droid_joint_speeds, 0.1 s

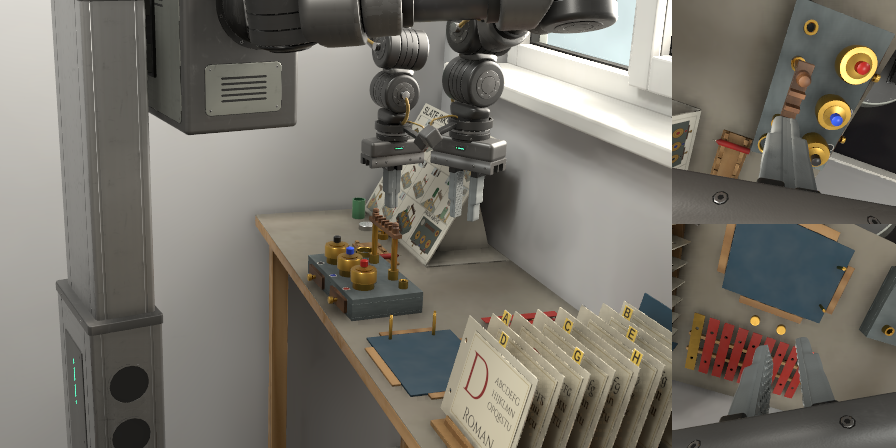R joints 98 36 -113 130 -72 -7 -20, 399 -240 253, 0 0 -100, -37 93 0, 22. L joints 88 6 -112 102 -68 -7 -88, 445 55 186, 2 0 -100, -100 6 -2, 0. Torso joints 895. Base. Camera -502 -1456 701, 46 84 -30, 88 -47 3

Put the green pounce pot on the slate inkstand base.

[0.00, 0.03, 0.00, 0.04, 0.00, -0.02, 0.01, 0.80, 0.02, 0.56, -0.02, 0.11, 0.03, -0.14, 0.25, 0.64, 0.001, 0.000, 0.000, 0.00]
